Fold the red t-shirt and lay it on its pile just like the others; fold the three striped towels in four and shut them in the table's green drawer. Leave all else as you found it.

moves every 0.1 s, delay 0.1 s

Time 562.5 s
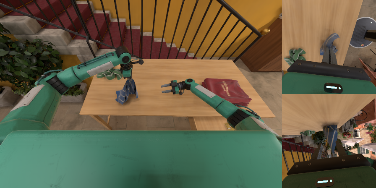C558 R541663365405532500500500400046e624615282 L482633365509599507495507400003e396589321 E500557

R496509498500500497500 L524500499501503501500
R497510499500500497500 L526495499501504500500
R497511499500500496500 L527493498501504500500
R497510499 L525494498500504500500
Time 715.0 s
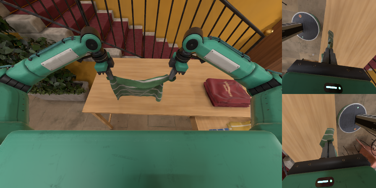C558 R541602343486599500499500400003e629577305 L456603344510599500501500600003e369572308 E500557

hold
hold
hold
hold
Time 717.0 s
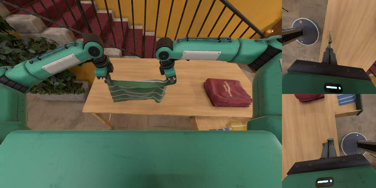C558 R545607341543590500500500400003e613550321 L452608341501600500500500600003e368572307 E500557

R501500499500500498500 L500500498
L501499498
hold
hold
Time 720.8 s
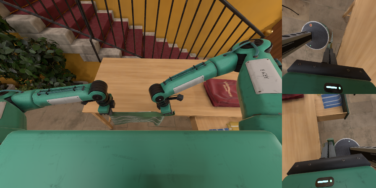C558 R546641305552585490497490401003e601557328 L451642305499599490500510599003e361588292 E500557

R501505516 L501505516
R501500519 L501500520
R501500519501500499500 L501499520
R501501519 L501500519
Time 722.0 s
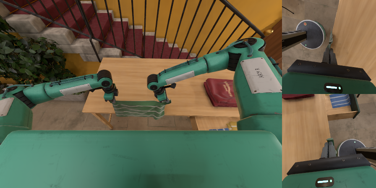C558 R546647330556582490497490401003e596557329 L451648330500599489500511599003e367588299 E500557

R501508519 L501508519
R501508519e498512500 L501507519500499500500
R501508519500500500500e497515500 L501507519499500500500
R501508519499500500500e495510501 L501508519
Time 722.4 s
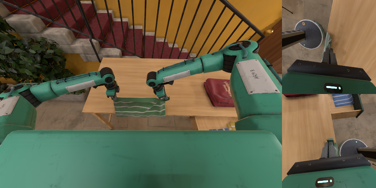C558 R546651337556582489496489401003e595559329 L451652338500599488500512599003e369589301 E500557

R500508519e493505502 L500508520500500500500
R500509519 L500508520
R500508519499500500500 L500508519499500500500
R501507519 L501507519498500500500
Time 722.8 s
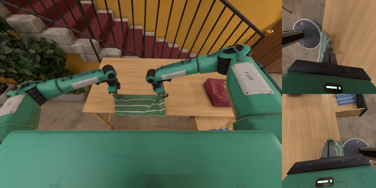C558 R546655348556582487496487401003e592563330 L451656348500599487500513599003e374591305 E500557

R501508519499500500500 L501507519498500500500
R501508518498501500500 L501507518
R501507518498501500500 L501507518498500500500
R501507519498500501500 L500507519
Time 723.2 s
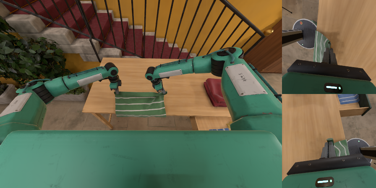C558 R546658355556581484495485401003e589566330 L451659355500599484500516599003e378592308 E500557

R500507519 L500507519498500500500
R501508518499500500500 L500508519498500500500
R501507518498501500500e482508503 L501507518498500500500
R500506518498501500500 L501506518498500500500
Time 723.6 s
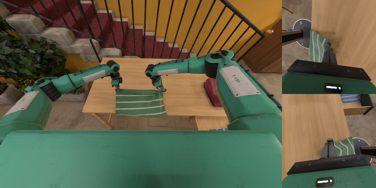C558 R546662364555581482494482402003e584570331 L451663364500598480500520598003e384593312 E500557

R500505518498500500500 L500505518
R501505518 L500505518498500500500
R501504518499500500500 L501504517498500500500
R501504517498501500500 L501504517498500500500e521497512
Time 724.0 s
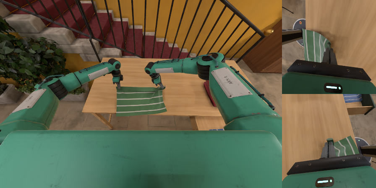C558 R546665372555580478493478403003e577573332 L451666372500597477500523597003e392594316 E500557

R500504515 L501503517
R500502509499500500500 L500501510
L500500502
R501498498 L500499498500500500500
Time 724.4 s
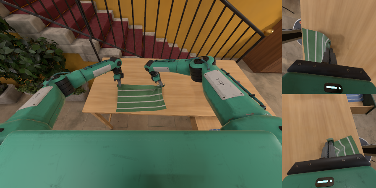C558 R546667379555580475492475403003e571577331 L451668379500597475500525597003e398593319 E500557

hold
hold
R501500499
L501499500
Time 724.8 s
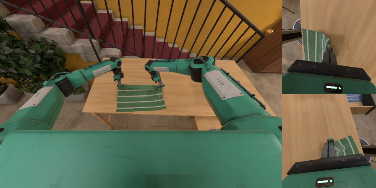C558 R546667379555580476493476403003e571577332 L451668379500597475500525597003e398593319 E500557

hold
hold
hold
hold
R501505503 L501505503
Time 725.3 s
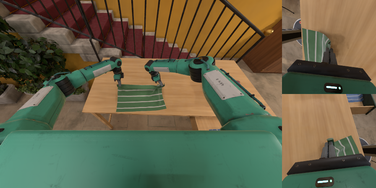C558 R546667379555580476493476403003e571577332 L451668379500597475500525597003e398593319 E500557

R501511507500500501500 L501512508
R500514509 L501514509
R501514510501500501500 L500514509
R500514508501500501500 L500514509
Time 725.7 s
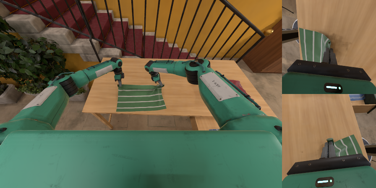C558 R546672382554580475492475403003e566581331 L451673382500597474501526597003e403595320 E500557

R501512508 L500513508
R500513508500500501500 L501512508
R500512507501500502500 L501512507
R501507498503500502500 L500507499502499500500
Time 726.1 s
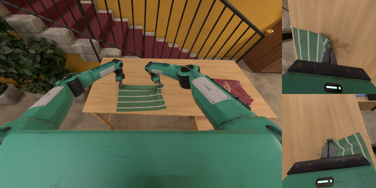C558 R546679387553581475492475403003e556589328 L452680387500597474501526597003e412597322 E500557

R502501489506501502500 L500501488504500500500
R502497485507502503500e531485506 L500497483506500501500
R500497485507503503500 L501497482506500500500
R500498485507503502500 L500498483505500500500
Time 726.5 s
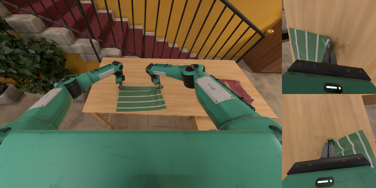C558 R546680384550585482491484402003e569583330 L451681383499598481500519598003e401599318 E500557

R500499485506502503500 L500499484504500500500
R501499486506502503500 L500499484505500500500e483499493
R501499486507503503500 L501499483505500500500
R501499484507503503500 L500498482505500500500
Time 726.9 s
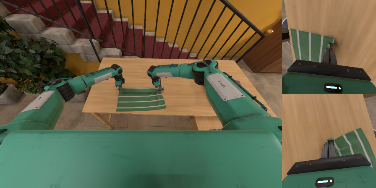C558 R546680378546588488489493401003e577580330 L451681377500599488500512599003e395598315 E500557

R500499484507503504500 L500499482506500500500
R500499485507502504500 L500499483506500500500
R501499486507502503500e513495498 L501499484505500499500
R501499485507503503500e512495498 L500500484505500499500
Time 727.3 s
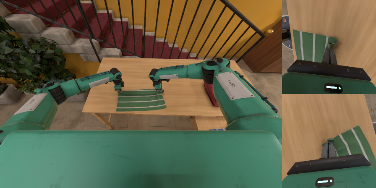C558 R546679372541591497485503401003e587577329 L451680370499600497500503600003e387599310 E500557

R500500485507503503500 L500500484506500500500
R501500487507503503500 L500500485506500500500
R501500489506502504500 L500500487505500500500
R501501489505502504500 L500501488504500500500
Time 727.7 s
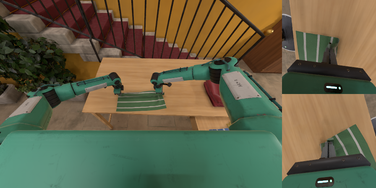C558 R546680367537593505480513403003e593575327 L451681364500600505500495600003e381599306 E500557

R501501488505502504500 L500501488504500500500
R501501489506503504500 L500500488505500500500
R500501489506503503500 L500500487505500500500
R500501489506502503500 L500501487505500500500
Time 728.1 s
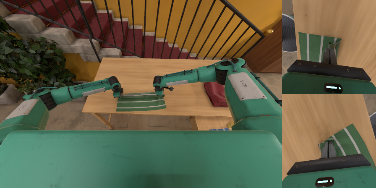C558 R546680362531594512475520405003e600575325 L451681358500599513500487599003e376600301 E500557

R500501489505502504500 L501501489505500500500
R501500493 L501499493
R501499497501500501500 L500499497
hold
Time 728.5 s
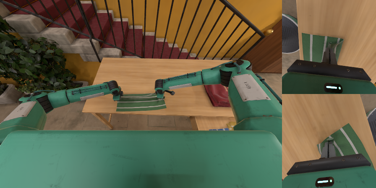C558 R546681359527595517472524407003e603575324 L451682355500598518500482598003e375601300 E500557

hold
hold
R500499499
R500500498 L500499498
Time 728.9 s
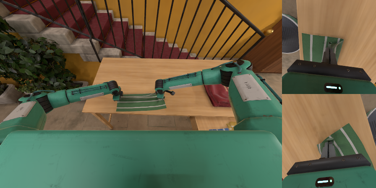C558 R546681358527595517473525407003e604575323 L451682355500598517500483598003e375601299 E500557

R500502494498501500500e498500501 L500502494498500500500
R500504489496501501500e499501500 L501504489496500500500
R500505488495500502500e502503498 L501505487495500500500
R501506487495501503500e502505498 L500506487494500500500
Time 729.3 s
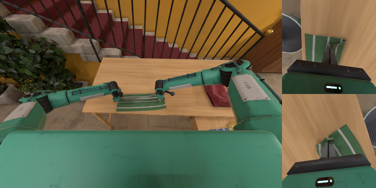C558 R546683355526596512472519406003e604576323 L452684351500599512500488599003e375601299 E500557

R501507489494501503500 L500507489494500500500
R501507491494501503500 L500507492494500500500
R500507493495501502500 L500507493494500500500
R500507494495501502500 L501506493495500500500
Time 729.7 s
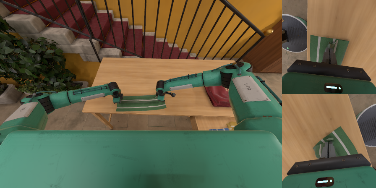C558 R546686351522597504470510405003e605578322 L451687348500600503500497600003e376603299 E500557

R500506496495500502500 L501505496496500500500
R501504499497500501500 L500504500497500501500
R500503501498500500500 L500503501497500501500
R500503502498500500500 L500503502498500500500
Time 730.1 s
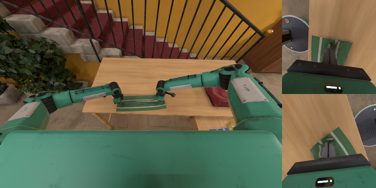C558 R546688351520598498470504405003e604580322 L451689347500600498500502600003e378604300 E500557

R500503502498501500500 L500504502498500500500
R500503501498501500500 L500503501498500500500
R500504501498500500500 L500503502498500500500
R500503501498500500500 L501503502498500500500
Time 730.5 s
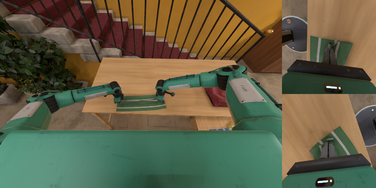C558 R546690352520598495469501405003e603581322 L451691348500600494500506600003e380604301 E500557

R500502501
R501500500499500500500
hold
hold
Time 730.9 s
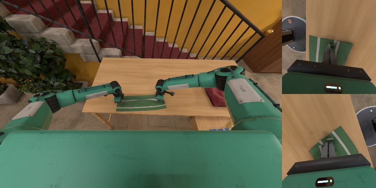C558 R546691352521598493469500405003e602582322 L451692349500600494500506600003e380605302 E500557

hold
hold
L499500499
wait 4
R499499495500500500517 L500499495500500500518
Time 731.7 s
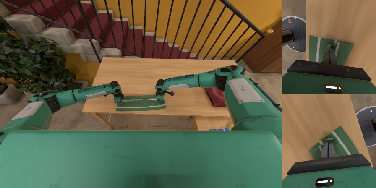C558 R546691352521598493469500405003e602582322 L451692349500600494500506600003e380605302 E500557

R498499492500500500532 L500498492500500500533e498497500
R497498490 L500497490
R497497491500500500517 L500497490500500500520
R497497491 L500497490
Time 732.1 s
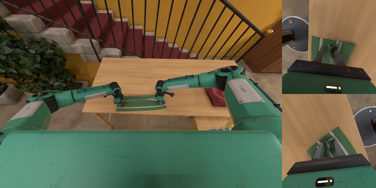C558 R545691350521598493469500405035e602582322 L451692346500600494500506600036e379604301 E500557

R498496492 L500495492
R499488494 L500487494
R499479497e505485502 L500478497
R500474499 L501474499
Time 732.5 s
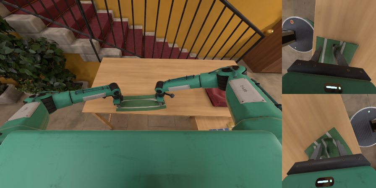C558 R544688347521598493469500405050e604581322 L451689343500600493500507600051e377603300 E500557

R500474499500501500503 L501474498
R500475498 L500475498
R500476498 L500476499
R500485499 L500485499
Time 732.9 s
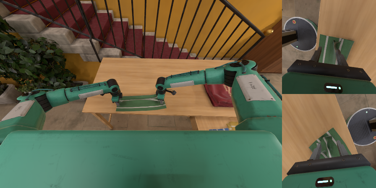C558 R544676347520598493469500405053e607572322 L451677343500600494500506600051e373598300 E500557

hold
L500499499
hold
hold
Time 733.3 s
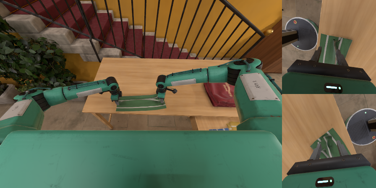C558 R544674347520598493469500405053e608572322 L451674343500600493500507600051e373597300 E500557

hold
R492501501500495503497 L506502503501500500500
R483504504501489506495 L512505507502500500497
R479505506501488507500 L515507508502500500500
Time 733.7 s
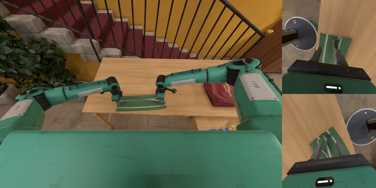C558 R541675348517598495476499403048e607573323 L454676345500600495500505600049e376598302 E500557

R480505506501488507500e490504504 L515507509502500500497
R479504505502488508500 L515506509503500500500
R479504505502488508496 L514506508503500500500
R480504505501488507500 L514506507502500500500
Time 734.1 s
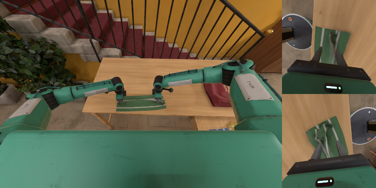C558 R532677350508600498492499400044e604574323 L459679348500600498500502600046e380601304 E500557

R481504505501489507500 L514506508502500500497
R484507504 L511508507502500500500
R489510505501498502497 L508508504
R491510505 L505508503
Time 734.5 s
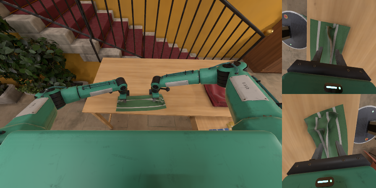C558 R524681353500600500505500400041e600578324 L465683352500600500500500600043e387604307 E500557

R491510505 L506508503500500500497
R490510505 L506509503
R491510505 L505508503
R495506502 L503504502
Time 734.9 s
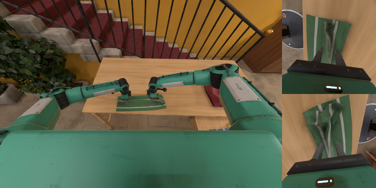C558 R521685355499600500505500400041e596581325 L467686353500600500500500600040e389605308 E500557

hold
R500498499
hold
L500499499
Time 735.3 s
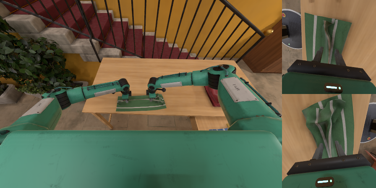C558 R520686356499600500505500400041e594583325 L467687354500600500500500600040e391606308 E500557

hold
R500501499 L500502499e501498503
R500504500e494501502 L500505500
R500507500 L500507501
R499507500 L500509500
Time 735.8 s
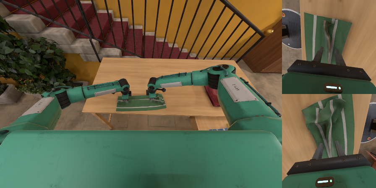C558 R520687356499600500505500400041e593583325 L467688354500600500500500600040e391605309 E500557

R500508499 L500509500
R500507500 L501508501
R500507500 L501508500
R500506500 L501507499
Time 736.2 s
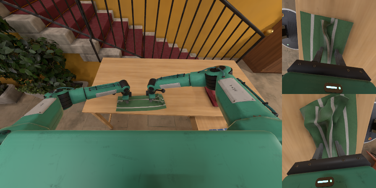C558 R519691357499600500505500400041e592585325 L467692355500600500500500600040e393607308 E500557

R500505499 L500506499
R500505499 L500506499
R500504499 L500504499
R500502499
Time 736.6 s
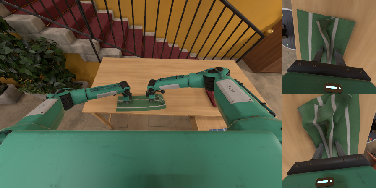C558 R519693357499600500505500400041e591587325 L467696355500600500500500600040e394609308 E500557

R501501499500500499497 L500502499
hold
hold
hold
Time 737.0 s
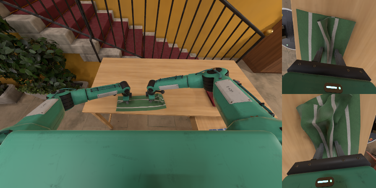C558 R519694357500600500505500400038e590587325 L467696355500600500500500600040e394609308 E500557

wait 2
R500499499500500500503
R501500500
R501500500500500500497
hold
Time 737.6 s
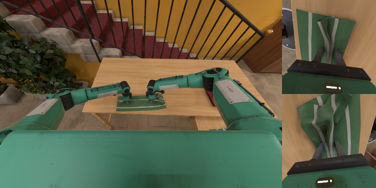C558 R519694357500600500505500400038e590587325 L467696355500600500500500600040e394609308 E500557

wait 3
R500501499
R500502499500500500508 L500503499501500500506
R501502498 L500503497
R501502496500500500511 L500503496500500500507
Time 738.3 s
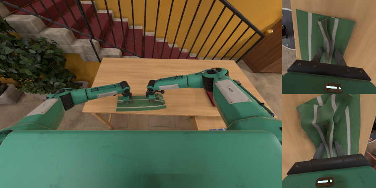C558 R519694357500600500505500400046e590587325 L467696355500600500500500600046e394609308 E500557

R501502495 L500503495
R501502494500500500507 L500503494500500500507
R501502494 L500503493
R500502494500500500506 L499503494500500500506
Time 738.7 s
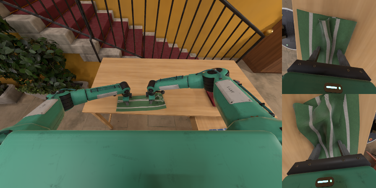C558 R520694356500600500505500400059e591587325 L468696354500600500500500600059e393609308 E500557

R500502494 L499503494
R500502494500500500507 L499503494500500500507
R501502493 L499503494
R501502494500500500507 L500503494500500500506
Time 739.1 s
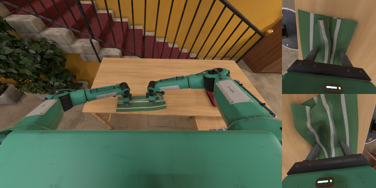C558 R520694354500600500505500400072e591587325 L467696352500600500500500600072e392609307 E500557

R501502494 L500503494
R500502494500500500507 L500503494500500500507
R500502494 L499503493
R501502495 L499503494
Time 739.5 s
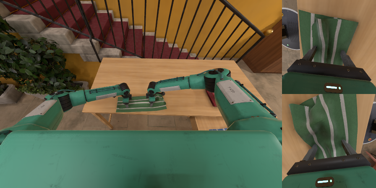C558 R520694353500600500505500400085e592587324 L468696351500600500500500600084e392609307 E500557

R501502496 L499503495
hold
hold
hold
